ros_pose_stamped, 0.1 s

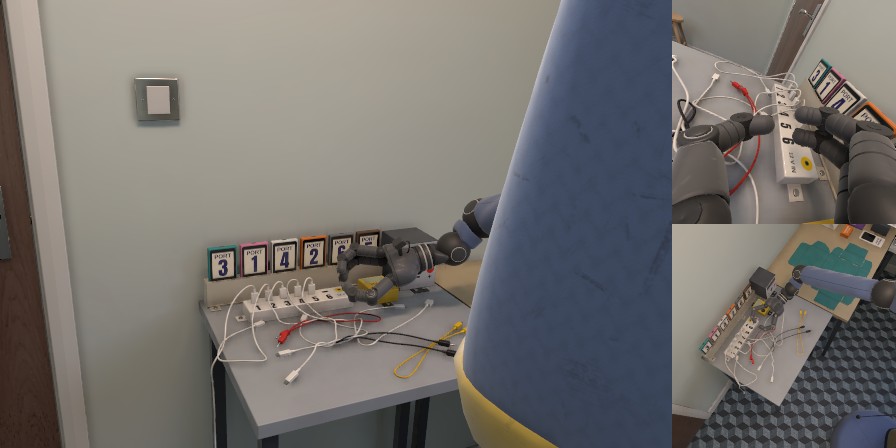R 866 -487 82, 56 78 -28, 81 -44 39, 22, tips 0 -23 159, 15 21 160, -15 21 160. Base. Camera 48 349 602, 67 -67 -31, -70 -72 4
pose: {position: {x: 0.8655, y: -0.4871, z: 0.0823}, orientation: {x: -0.621, y: -0.503, z: -0.580, w: 0.157}}
gripper: {position: 0.0217}
thumb: {thumb_x: 0.0000, thumb_y: -0.0227, thumb_z: 0.1589}
index: {index_x: 0.0152, index_y: 0.0214, index_z: 0.1599}
middle: {middle_x: -0.0152, middle_y: 0.0215, middle_z: 0.1601}
base: {forward: 0.0000, left: 0.0000, turn_left: 0.000}

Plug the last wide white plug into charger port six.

pose: {position: {x: 0.8449, y: -0.5084, z: 0.0962}, orientation: {x: -0.584, y: -0.661, z: -0.458, w: 0.113}}
gripper: {position: 0.0220}
thumb: {thumb_x: 0.0000, thumb_y: -0.0234, thumb_z: 0.1591}
index: {index_x: 0.0152, index_y: 0.0215, index_z: 0.1599}
base: {forward: -0.0001, left: -0.0001, turn_left: -0.001}
